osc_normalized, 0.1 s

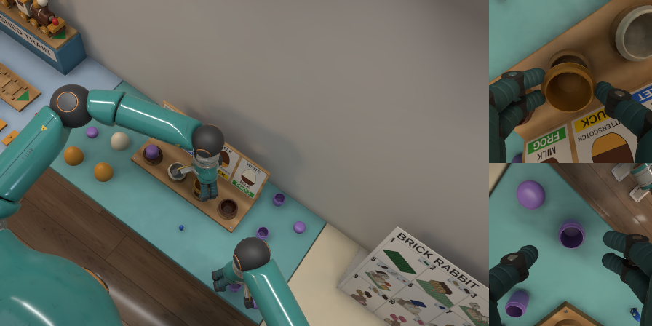R 374 -265 75, 0 0 -100, -73 69 0, 60, tips 0 -39 145, 12 38 146, -12 38 146. L 523 -40 70, 0 0 -100, 56 83 0, 45, tips 0 31 146, 12 -31 147, -12 -31 147. Base. Camera 102 -298 1216, 42 16 -89, 58 -80 13

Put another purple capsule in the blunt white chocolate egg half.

[-0.002, -0.001, -0.012, 0.000, 0.000, 0.000, 0.12, 0.000, 0.027, 0.000, 0.000, -0.027, 0.000, 0.000, -0.027, 0.000, 0.001, -0.001, -0.004, 0.000, 0.000, 0.000, 0.52, 0.000, 0.000, 0.000, 0.000, 0.000, 0.000, 0.000, 0.000, 0.000, 0.000, 0.000, 0.000]
